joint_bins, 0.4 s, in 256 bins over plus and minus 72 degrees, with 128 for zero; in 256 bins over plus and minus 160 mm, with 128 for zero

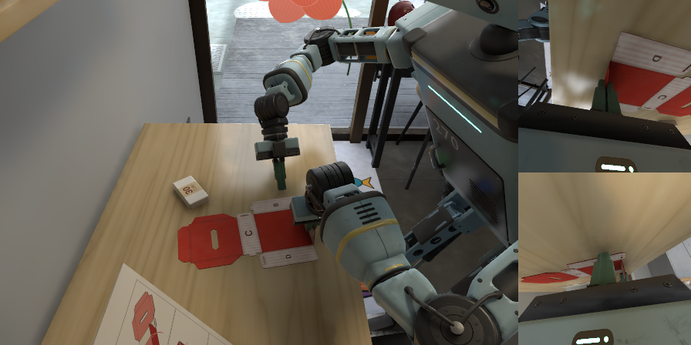R joints 88 59 -79 111 101 -51 -49, 451 -170 21, 2 65 -76, -100 4 1, 0. L joints 94 24 -81 110 72 -76 -9, 422 -12 33, 0 -34 -94, 100 -2 0, 1. Torso joints 395. Base. Camera 650 540 703, -15 -74 -65, -98 20 -1

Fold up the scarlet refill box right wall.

128 128 128 128 129 127 127 0 124 133 131 131 129 135 125 1 128 128 128 128
